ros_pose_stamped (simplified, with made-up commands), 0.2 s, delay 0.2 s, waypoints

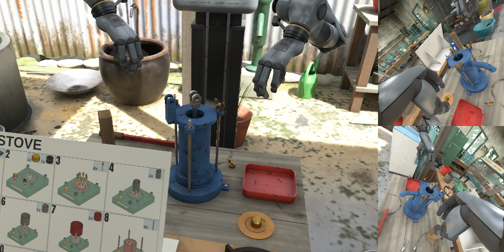R 468 -186 343, 0 1 -100, 60 80 0, 23, tips 17 27 123, 25 66 124, 6 67 124, -13 40 66. L 459 187 300, 5 -2 -100, -80 59 -6, 34, tips 17 -21 123, 26 -72 124, 6 -72 124, -13 -41 66. Base. Camera 1312 126 685, -85 -15 -51, -17 98 0
right_pose: {position: {x: 0.4675, y: -0.1857, z: 0.3430}, orientation: {x: -0.315, y: -0.949, z: -0.003, w: 0.003}}
right_gripper: {position: 0.0228}
right_thumb: {thumb_x: 0.0169, thumb_y: 0.0272, thumb_z: 0.1234}
right_index: {index_x: 0.0253, index_y: 0.0663, index_z: 0.1244}
right_middle: {middle_x: 0.0056, middle_y: 0.0668, middle_z: 0.1242}
right_ring: {ring_x: -0.0131, ring_y: 0.0402, ring_z: 0.0664}
left_pose: {position: {x: 0.4591, y: 0.1871, z: 0.2997}, orientation: {x: -0.450, y: 0.892, z: -0.022, w: 0.019}}
left_gripper: {position: 0.0339}
left_thumb: {thumb_x: 0.0166, thumb_y: -0.0215, thumb_z: 0.1234}
left_index: {index_x: 0.0258, index_y: -0.0721, index_z: 0.1245}
left_middle: {middle_x: 0.0056, middle_y: -0.0715, middle_z: 0.1242}
left_ring: {ring_x: -0.0131, ring_y: -0.0405, ring_z: 0.0665}
base: {forward: 0.0000, left: 0.0000, turn_left: 0.000}

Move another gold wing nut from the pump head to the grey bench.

right_pose: {position: {x: 0.4683, y: -0.1863, z: 0.3431}, orientation: {x: -0.315, y: -0.949, z: -0.003, w: 0.003}}
right_thumb: {thumb_x: 0.0170, thumb_y: 0.0272, thumb_z: 0.1235}
right_index: {index_x: 0.0254, index_y: 0.0664, index_z: 0.1248}
right_middle: {middle_x: 0.0056, middle_y: 0.0667, middle_z: 0.1245}
right_ring: {ring_x: -0.0131, ring_y: 0.0402, ring_z: 0.0663}
left_pose: {position: {x: 0.4695, y: 0.1408, z: 0.3080}, orientation: {x: -0.449, y: 0.893, z: 0.000, w: 0.005}}
left_gripper: {position: 0.0336}
left_thumb: {thumb_x: 0.0167, thumb_y: -0.0214, thumb_z: 0.1234}
left_index: {index_x: 0.0258, index_y: -0.0722, index_z: 0.1244}
left_middle: {middle_x: 0.0056, middle_y: -0.0718, middle_z: 0.1241}
left_ring: {ring_x: -0.0133, ring_y: -0.0407, ring_z: 0.0659}
base: {forward: 0.0003, left: 0.0000, turn_left: 0.000}
